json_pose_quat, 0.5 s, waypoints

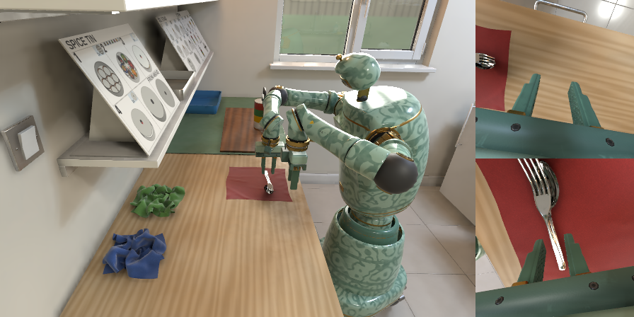R 495 52 59, 0 0 -100, 100 4 0, 27. L 441 294 162, 0 0 -100, 0 100 0, 40. Base. Camera 615 1111 676, 0 -88 -47, -100 -1 2
{"right": {"position": [0.495, 0.052, 0.059], "rotation": [0.001, -0.693, -0.721, 0.000], "gripper": 0.027}, "left": {"position": [0.441, 0.294, 0.162], "rotation": [0.000, 0.001, -1.000, 0.001], "gripper": 0.040}, "base": [0.000, 0.000, 0.000]}

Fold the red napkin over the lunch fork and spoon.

{"right": {"position": [0.480, 0.030, 0.077], "rotation": [-0.002, -0.575, -0.818, 0.002]}, "left": {"position": [0.438, 0.272, 0.146], "gripper": 0.037}}
